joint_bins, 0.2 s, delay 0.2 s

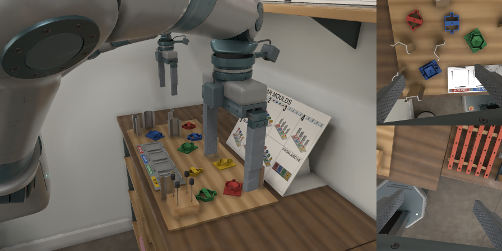R joints -14 132 27 117 -50 79 -142, 455 -361 342, 0 0 -100, 0 -100 0, 128. L joints 105 55 -91 85 98 -102 31, 638 428 250, 0 0 -100, 0 -100 0, 128. Torso joints 671. Base. Camera 187 -776 638, 38 83 -41, 91 -42 -2

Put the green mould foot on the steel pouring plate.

128 128 128 128 128 128 128 255 120 122 127 135 126 137 158 188 128 128 128 128
